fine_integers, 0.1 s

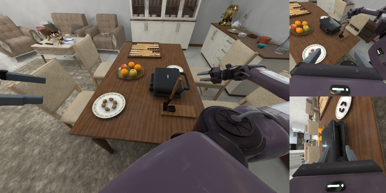R 308 -740 176, 84 11 -53, -44 -43 -79, 51. L 456 54 421, -11 -83 -55, -99 4 13, 110. Camera 114 -52 607, 52 -42 -74, -63 -78 0
30802,-73985,17562,-20056,11773,-10146,5094,45628,5419,42139,16092,-15643,7240,11000

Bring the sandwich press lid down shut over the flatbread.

done
